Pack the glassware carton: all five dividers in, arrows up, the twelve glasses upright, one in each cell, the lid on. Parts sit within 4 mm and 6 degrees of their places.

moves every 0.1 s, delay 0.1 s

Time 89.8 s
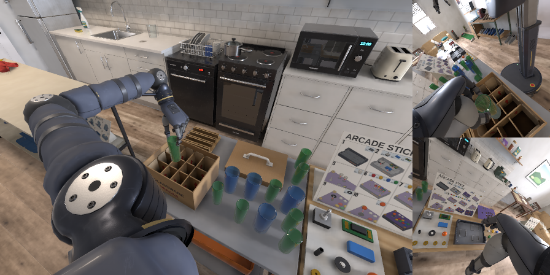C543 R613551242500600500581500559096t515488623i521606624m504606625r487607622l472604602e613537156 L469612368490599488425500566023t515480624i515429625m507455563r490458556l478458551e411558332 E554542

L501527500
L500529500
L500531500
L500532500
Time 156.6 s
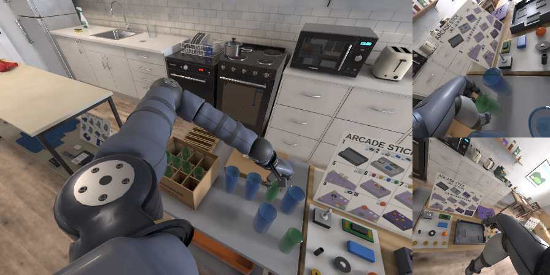C543 R613551242500600500581500559096t515488623i521606624m504606625r487607622l472604602e613537156 L565641340500600500403500474024t515481624i515426626m507457574r490460566l479461560e472560358 E554542

Lt500495499i500506499l500500499
Lt501489498i501511498m500500497r500500497l500500497
L500498500t501486498i502514497
L500489500m500500497r500500497l501500497
L500476500t501485498i502515497m500500497r500500497l501499498
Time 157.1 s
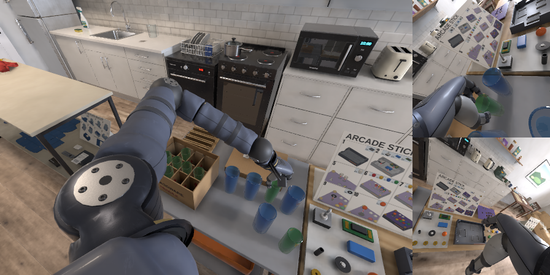C543 R613551242500600500581500559096t515488623i521606624m504606625r487607622l472604602e613537156 L565641340500600500403500474023t515480624i515428625m507457571r491460563l479461557e472560358 E554542

L499462500500501500500t501485497m500500497l501499498
Re500500499 L500452499m500500497r499500497l500500498e490477500
L500448500500502500500m500500497r499500497l500500498e490476499
L498448501500503500500e489479498
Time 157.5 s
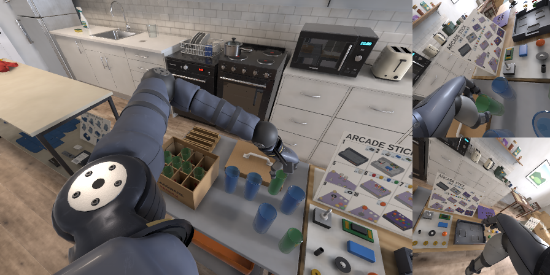C543 R613551242500600500581500559096t515488623i521606624m504606625r487607622l472604602e613537156 L565624340500600500403500475022t515479624i516428626m507456567r490460560l479460554e468553358 E554542

L491450503500503500500m500500497r500499498l500499498e482483497
L482453508500503500500e472487496
Re501503501 L470464513499503500500e461495493
L460476518499503501500m500499498r500499499l500499499
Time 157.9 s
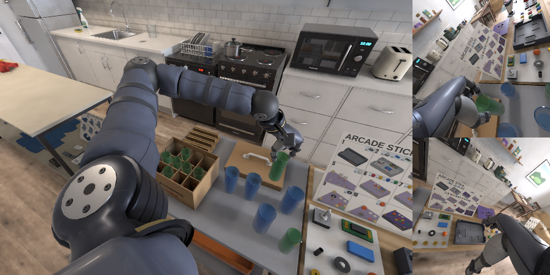C543 R613551242500600500581500559096t515488623i521606624m504606625r487607622l472604602e613537156 L560603343501600500402501480022t515479624i516428626m507456564r490459557l479459552e459546357 E554542

L454488520
L452495521500502500500
L451500521500503500500m500499500r500499499
L452500521
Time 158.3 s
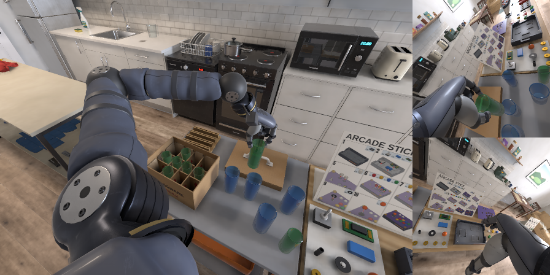C543 R613551242500600500581500559096t515488623i521606624m504606625r487607622l472604602e613537157 L540598351501600500401501483023t515479624i516428626m507455562r490458557l478458551e438550351 E554542

L452500521500502501500
L452499521500502501500
L451500521500502501500
L452500521500503500500e473518474
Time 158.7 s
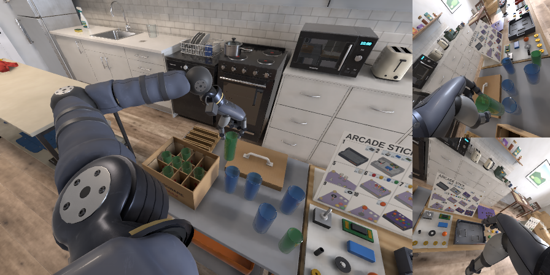C543 R613551242500600500581500559096t515488623i521606624m504606625r487607622l472604602e613537157 L519598360500600500401500486023t515479624i516428626m507455563r490458556l478458551e420557340 E554542

L452500521e477518475
L454499521500502501500e481513478
L458500518500502501500e485511481
L464501516500502501500e490509486
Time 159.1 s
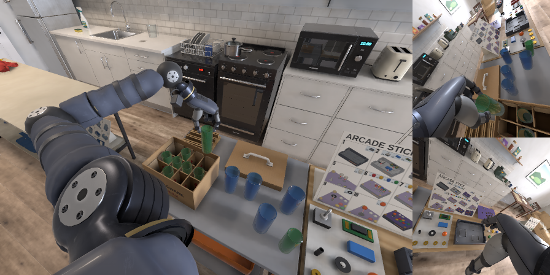C543 R613551242500600500581500559096t515488623i521606624m504606625r487607622l472604602e613538157 L498598369500600500401500490023t515479624i516428626m507455563r490458556l478458551e409565329 E554542

L474507512
L483514508500501500500
L492517503
L498515501
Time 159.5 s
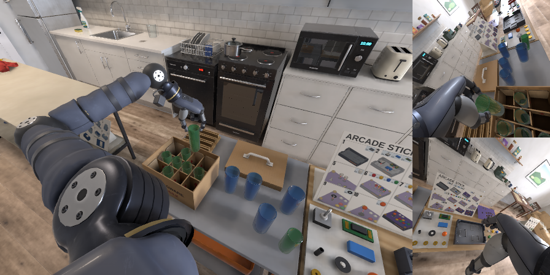C543 R613551242500600500581500559096t515488623i521606624m504606625r487607622l472604602e613538157 L488603374501600500400501491023t515479624i516428626m507455563r490458556l478458551e406568324 E554542

L500509500500500501500
L500504500
L501501499
hold
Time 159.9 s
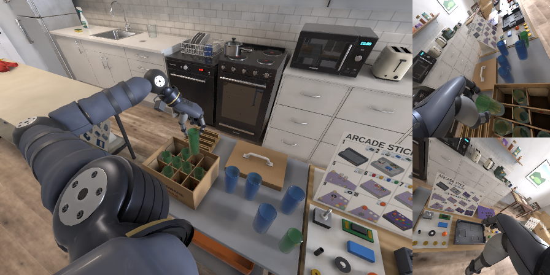C543 R613551242500600500581500559096t515488623i521606624m504606625r487607622l472604602e613538157 L488606374500600500400500492023t515479624i516428626m507455563r490458556l478458551e405568323 E554542

hold
hold
hold
hold
